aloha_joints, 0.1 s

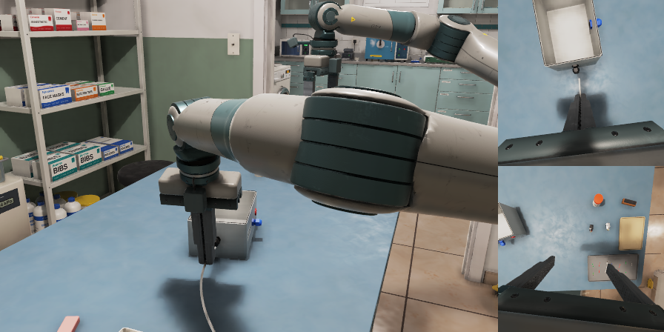R joints 116 21 -103 67 -67 97 -136, 706 -155 215, 0 0 -100, 0 -100 0, 128. L joints 113 51 -118 85 -69 74 -37, 676 369 56, 8 -16 -98, -91 -41 0, 2. Torso joints 534. Camera 227 910 453, 53 -79 -31, -83 -55 1
[1.975, 0.882, -2.052, 1.492, -1.200, 1.284, -0.644, 0.02, 2.029, 0.375, -1.800, 1.173, -1.161, 1.687, -2.368, 1.00, 0.534]

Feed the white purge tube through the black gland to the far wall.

[1.999, 0.875, -2.088, 1.515, -1.200, 1.252, -0.529, 0.00, 2.030, 0.375, -1.800, 1.173, -1.161, 1.687, -2.368, 1.00, 0.534]
